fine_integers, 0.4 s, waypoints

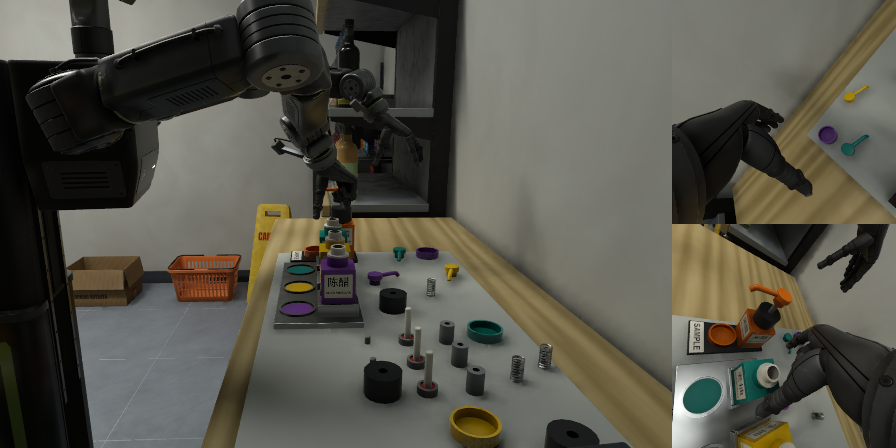R 478 -9 1010, -1 0 -100, 80 60 -1, 60, tips 13 -10 103, 13 88 104, 6 37 62, -8 34 55, -18 33 50. L 662 131 1092, 1 0 -100, -92 40 -1, 81, tips 13 10 103, 18 -89 104, 3 -90 105, -11 -90 102, -24 -88 86. Base. Camera 275 -942 1217, 21 95 -24, 98 -22 0
47798,-891,101038,-14090,-27991,81,5988,1288,-1003,10339,1296,8827,10365,555,3663,6228,-821,3353,5536,-1806,3300,5007,66193,13061,109196,-17242,26199,-40,8060,1267,1033,10331,1774,-8904,10425,333,-8954,10524,-1054,-9010,10210,-2364,-8789,8573,0,0,0

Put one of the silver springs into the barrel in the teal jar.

51051,-4688,101038,-14090,-28087,35,3160,1302,836,10433,1297,6496,10536,560,3659,6206,-825,3360,5467,-1790,3310,5009,66154,12987,109221,-17240,26194,-26,8060,1266,1033,10331,1774,-8904,10425,333,-8954,10524,-1054,-9010,10210,-2364,-8789,8573,-56,7,-3
